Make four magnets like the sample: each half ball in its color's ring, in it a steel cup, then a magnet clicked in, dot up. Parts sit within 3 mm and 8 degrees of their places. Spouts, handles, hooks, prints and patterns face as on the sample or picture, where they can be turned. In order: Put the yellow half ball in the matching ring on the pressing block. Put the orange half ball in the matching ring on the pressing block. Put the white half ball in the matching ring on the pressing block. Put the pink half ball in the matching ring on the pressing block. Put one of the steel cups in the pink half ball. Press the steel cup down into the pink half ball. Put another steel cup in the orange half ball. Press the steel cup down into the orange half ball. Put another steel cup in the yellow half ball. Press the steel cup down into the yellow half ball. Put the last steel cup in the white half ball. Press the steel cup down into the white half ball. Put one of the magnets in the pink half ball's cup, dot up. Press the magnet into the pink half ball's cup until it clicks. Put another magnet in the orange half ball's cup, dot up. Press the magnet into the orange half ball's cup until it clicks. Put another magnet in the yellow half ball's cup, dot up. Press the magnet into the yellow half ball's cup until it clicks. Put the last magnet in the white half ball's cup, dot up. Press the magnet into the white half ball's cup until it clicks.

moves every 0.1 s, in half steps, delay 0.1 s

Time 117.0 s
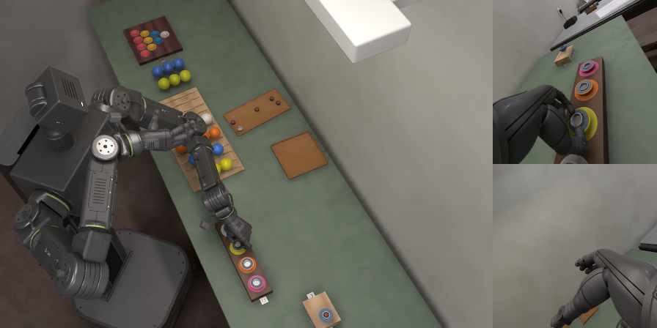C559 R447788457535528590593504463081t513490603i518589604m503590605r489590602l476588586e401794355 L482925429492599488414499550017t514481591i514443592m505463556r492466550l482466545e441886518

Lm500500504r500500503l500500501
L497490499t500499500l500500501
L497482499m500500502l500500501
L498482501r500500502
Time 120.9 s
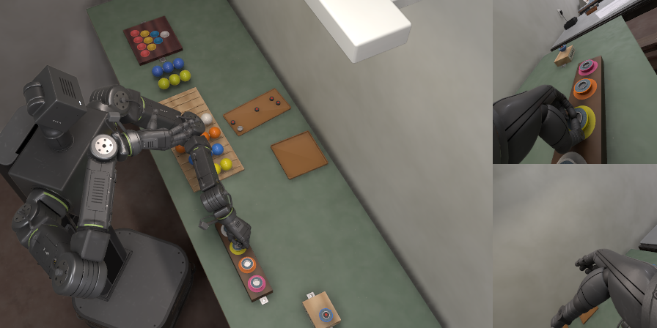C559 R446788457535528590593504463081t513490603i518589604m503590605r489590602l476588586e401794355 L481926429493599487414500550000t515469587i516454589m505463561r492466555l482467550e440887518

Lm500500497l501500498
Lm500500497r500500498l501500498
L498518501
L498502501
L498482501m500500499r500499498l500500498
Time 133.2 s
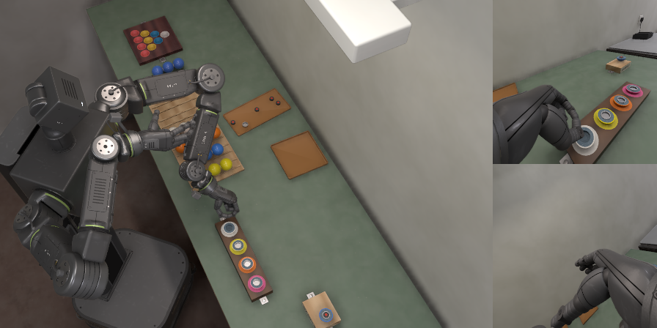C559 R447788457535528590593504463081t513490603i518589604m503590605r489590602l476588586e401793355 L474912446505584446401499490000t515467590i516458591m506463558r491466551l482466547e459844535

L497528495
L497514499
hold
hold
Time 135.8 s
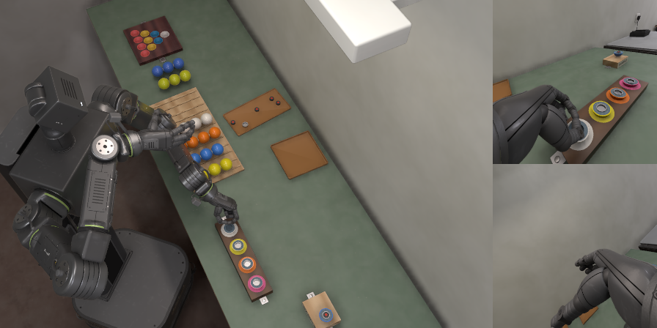C559 R447788457535528590593504463081t513490603i518589604m503590605r489590602l476588586e401794355 L474918444504584446400499491000t515467590i517458591m506463558r491466551l482466547e413898531

hold
hold
L498476501t500499500i500501500
L498456508500498500500t499505502i499494501m500500501r500500501l501500501
L507448539500494500500t499513502i498484502m500500504r500501502l501501502
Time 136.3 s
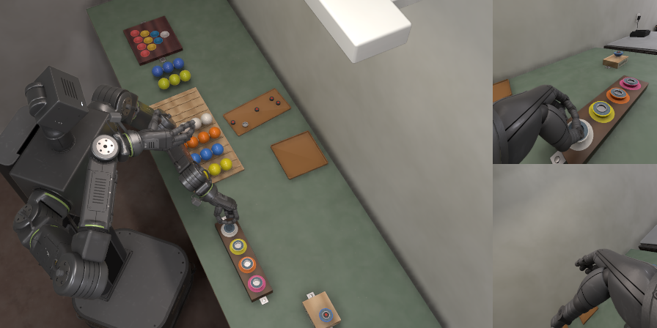C559 R447788457535528590593504463081t513490603i518589604m503590605r489590602l476588586e401794355 L474917444504584446400500491000t515467590i517458591m506463558r491466551l482466547e412898531

L517454575500488500500t499515500i497480501m499500505r500500504l501501503
L524468610500482500500t499513500r500501502l500501502
L527484629500478500500t500507499i498492499r500500502
L527494639500476500500i499498499l500500501
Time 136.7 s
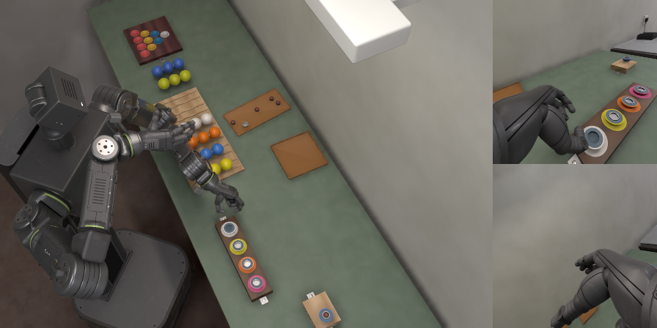C559 R447788457535528590593504463081t513490603i518589604m503590605r489590602l476588586e401794355 L476910454507584446401499486018t513482591i514439592m505463562r492466555l482467549e413895537

L526498642500474500500e462446594
L524500643502470499500e457442587
L522500642502468499500
L517500643502468499500
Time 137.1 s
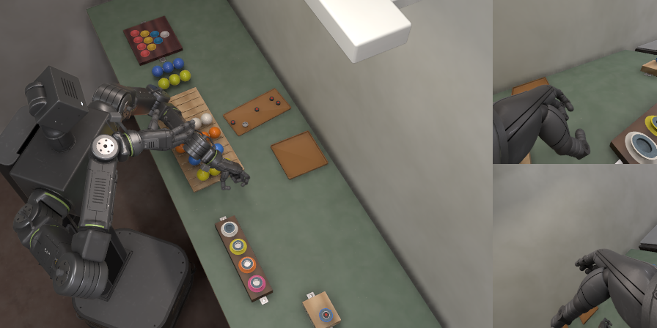C559 R447788457535528590593504463081t513490603i518589604m503590605r489590602l476588586e401794355 L481910476514584447404499472022t514484590i514437591m505463563r492466555l482467550e406887552

L516500644502468499500
L511500645502466499500
L507502645502466499500e435458539
L502502646500466500500e432462532
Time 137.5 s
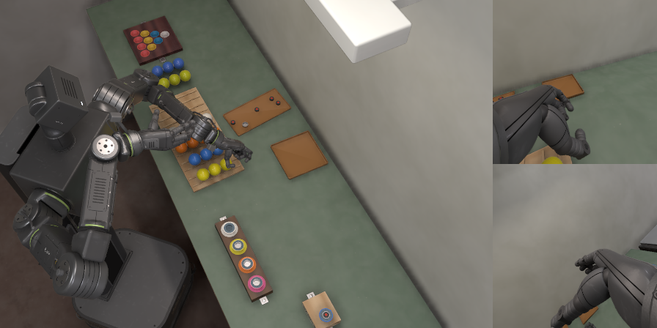C559 R447788457535528590593504463081t513490603i518589604m503590605r489590602l476588586e401794355 L484910499523584451410499456022t514484590i514437591m505463563r492466555l482467550e397879562

L498502646500466500500e432466524
L493502647502466499500e435472518
L492504648502466499500
L490512645502468499500
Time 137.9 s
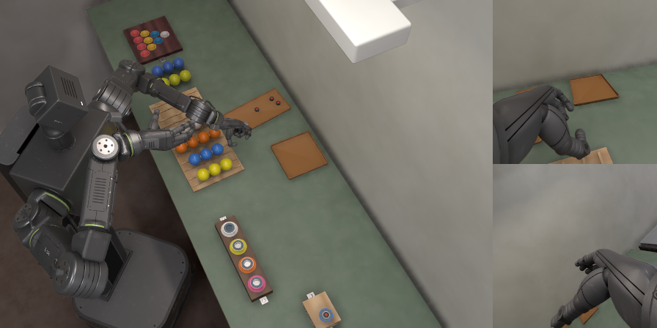C559 R447788457535528590593504463081t513490603i518589604m503590605r489590602l476588586e401794355 L484910522532584455419499441022t514484590i514437591m505463563r492466555l482467550e386873567

L487524642502472499500
L486544625502474499500e459496494
L487560606500478500500e472506490
L488568583501482502500e484514487
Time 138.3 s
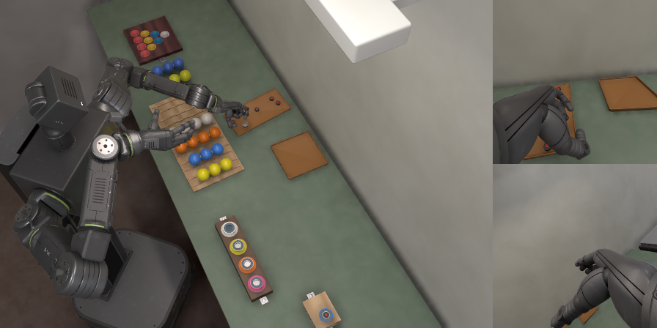C559 R447788457535528590593504463081t513490603i518589604m503590605r489590602l476588586e401794355 L483913544538584461429499429022t514484590i514437591m505463563r492466555l482467550e378870568

L491568562e490520485
L491556544503492501500e497516488
L491544530502496499500
L493526519
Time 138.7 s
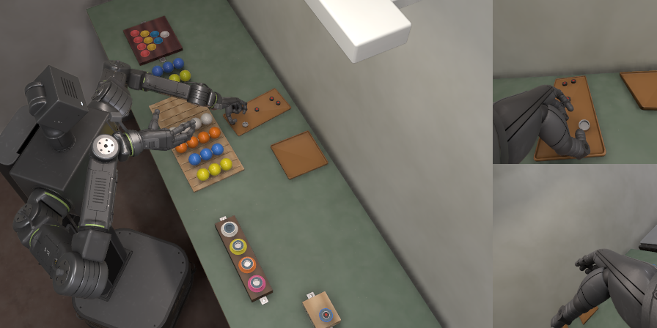C559 R447788457535528590593504463081t513490603i518589604m503590605r489590602l476588586e401794355 L482924556541584464435499424022t514484590i514437591m505463563r492466555l482467550e376873566

L496512508
hold
hold
hold
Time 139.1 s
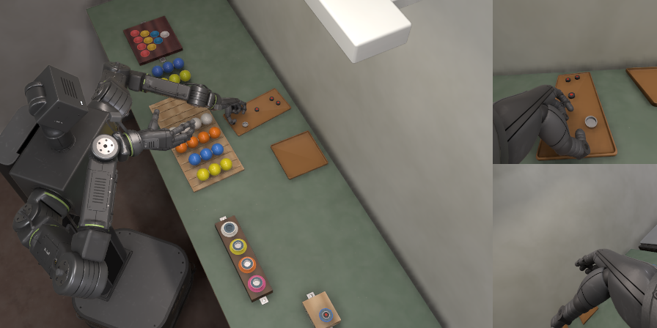C559 R447788457535528590593504463081t513490603i518589604m503590605r489590602l476588586e401794355 L482927559542584465436499423022t514484590i514437591m505463563r492466555l482467550e375873565

hold
L513500487
L526504478
L531518471
L528530476
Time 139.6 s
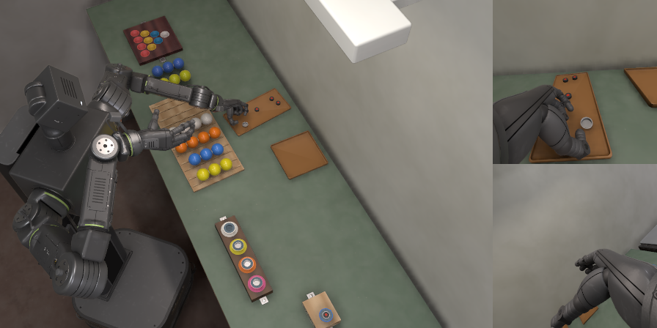C559 R447788457535528590593504463081t513490603i518589604m503590605r489590602l476588586e401794355 L484928557542584465436499423022t514484590i514437591m505463563r492466555l482467550e377875565

L516532484
L506526491
L499518496
L497510499
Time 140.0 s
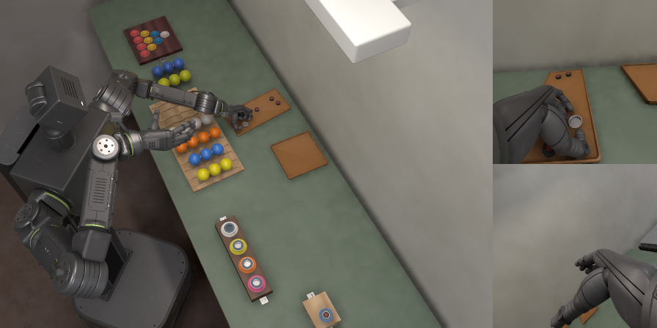C559 R447788457535528590593504463081t513490603i518589604m503590605r489590602l476588586e401794355 L487933554542584465436499423022t514484590i514437591m505463563r492466555l482467550e381879562

L497506499
hold
Lt500499500
Lt500497500i500502500
Lt500495500i500504500
Li500504501
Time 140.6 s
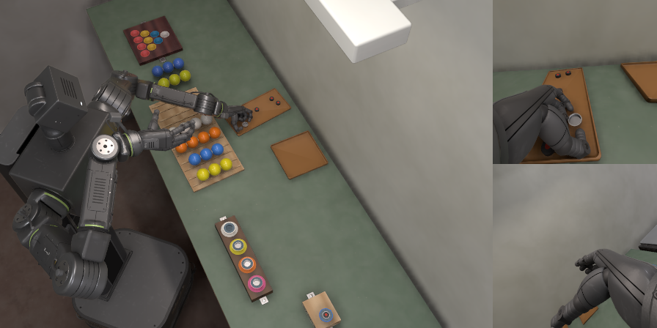C559 R447788457535528590593504463081t513490603i518589604m503590605r489590602l476588586e401794355 L487934554542584465436500423021t514484590i514438591m505463563r492466555l482467550e381880561

Li501504501
Li500504501
Lt499498501i500504501
Lt500497500i500504500
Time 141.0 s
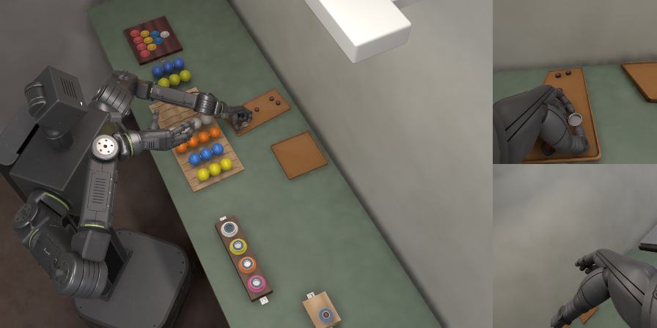C559 R447788457535528590593504463081t513490603i518589604m503590605r489590602l476588586e401794355 L487934554542584465436500423015t515480590i515443591m505463563r492466555l482467550e381880561

Lt500497500i501505500
Lt500496500
Lt499500500i499500500
Lt499498499i500502499m500500499r500500499l500500499
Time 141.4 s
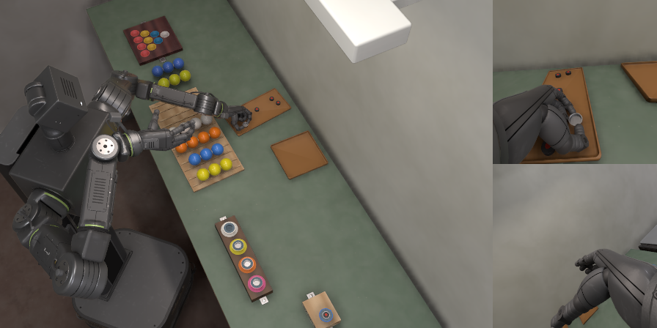C559 R447788457535528590593504463081t513490603i518589604m503590605r489590602l476588586e401794355 L487934554542584465436500423011t515478590i515447591m505463563r492466555l482467550e381880561

Lm501500497r500500497l500500498
Lt500497499i501503499l501500498
L497500499m500500497l501500498
Lm500500497r500500498l501500498
